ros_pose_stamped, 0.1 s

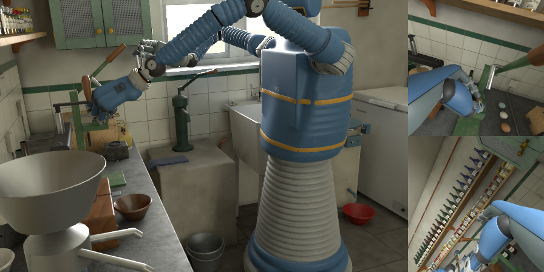R 654 -208 519, 31 95 7, 91 -32 28, 154, tips 26 -17 196, 37 167 198, 7 168 200, -22 168 194. L 971 85 299, 27 -63 -73, -91 -42 4, 1, tips 37 -58 199, 38 -100 199, 11 -70 120, -18 -65 107. Camera 1000 1573 637, -28 -91 -30, -95 30 -4
right_pose: {position: {x: 0.6537, y: -0.2078, z: 0.5192}, orientation: {x: -0.489, y: -0.475, z: -0.648, w: 0.340}}
right_gripper: {position: 0.1536}
right_thumb: {thumb_x: 0.0264, thumb_y: -0.0174, thumb_z: 0.1964}
right_index: {index_x: 0.0371, index_y: 0.1671, index_z: 0.1985}
right_middle: {middle_x: 0.0070, middle_y: 0.1679, middle_z: 0.1996}
right_ring: {ring_x: -0.0220, ring_y: 0.1684, ring_z: 0.1937}
left_pose: {position: {x: 0.9714, y: 0.0846, z: 0.2994}, orientation: {x: 0.787, y: -0.494, z: 0.302, w: 0.212}}
left_gripper: {position: 0.0012}
left_thumb: {thumb_x: 0.0367, thumb_y: -0.0579, thumb_z: 0.1985}
left_index: {index_x: 0.0379, index_y: -0.1000, index_z: 0.1989}
left_middle: {middle_x: 0.0109, middle_y: -0.0699, middle_z: 0.1199}
left_ring: {ring_x: -0.0185, ring_y: -0.0645, ring_z: 0.1069}

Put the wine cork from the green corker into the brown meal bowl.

right_pose: {position: {x: 0.6539, y: -0.2078, z: 0.5190}, orientation: {x: -0.489, y: -0.476, z: -0.648, w: 0.340}}
right_thumb: {thumb_x: 0.0263, thumb_y: -0.0173, thumb_z: 0.1964}
right_middle: {middle_x: 0.0070, middle_y: 0.1678, middle_z: 0.1996}
right_ring: {ring_x: -0.0221, ring_y: 0.1684, ring_z: 0.1937}
left_pose: {position: {x: 0.9713, y: 0.0848, z: 0.3085}, orientation: {x: 0.787, y: -0.495, z: 0.301, w: 0.212}}
left_gripper: {position: 0.0000}
left_thumb: {thumb_x: 0.0384, thumb_y: -0.0703, thumb_z: 0.1946}
left_index: {index_x: 0.0380, index_y: -0.0907, index_z: 0.1956}
left_ring: {ring_x: -0.0185, ring_y: -0.0645, ring_z: 0.1071}
